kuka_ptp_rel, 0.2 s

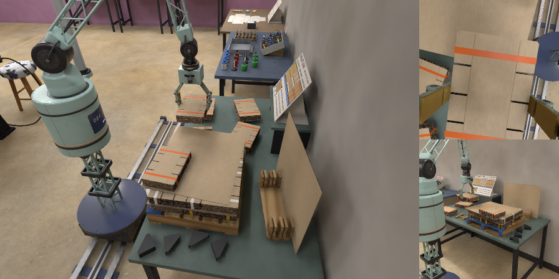R joints -18 44 125 5 11 103, 621 197 299, 0 2 -100, -100 0 0, 150. Torso joints 344. Base. Camera 939 -1007 1055, -15 76 -63, 99 17 -3

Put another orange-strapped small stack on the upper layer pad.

PTP_REL {A1 4.20, A2 -0.03, A3 2.10, A4 -0.33, A5 -2.02, A6 -2.32}
GRIP(140.6)
